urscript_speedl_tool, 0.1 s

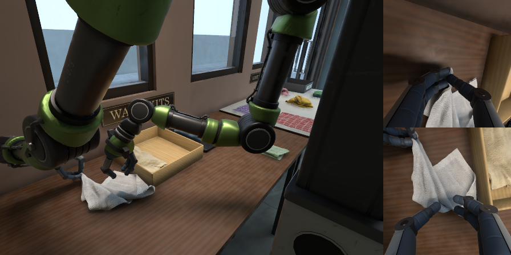R -226 437 591, -16 97 18, 72 -1 69, 24, tips 0 -21 146, 12 20 147, -12 20 147. L -409 500 662, 23 90 36, 61 -42 67, 0, tips 0 7 144, 12 -5 147, -12 -5 146. Base. Camera 546, 2 41 91, 100 -4 0

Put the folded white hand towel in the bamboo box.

speedl(in_tool([-0.009, -0.113, 0.053, -0.07, 0.02, 0.06]), a=5) # right
rq_move(207) # right
set_thumb([0.000, 0.000, 0.000]) # right
set_index([0.000, 0.000, 0.000]) # right
set_middle([0.000, 0.000, 0.000]) # right
speedl(in_tool([0.000, 0.000, 0.000, 0.00, 0.00, 0.00]), a=5) # left
rq_move(255) # left
set_thumb([0.000, 0.000, 0.000]) # left
set_index([0.000, 0.000, 0.000]) # left
set_middle([0.000, 0.000, 0.000]) # left
set_base([0.000, 0.000, 0.00])
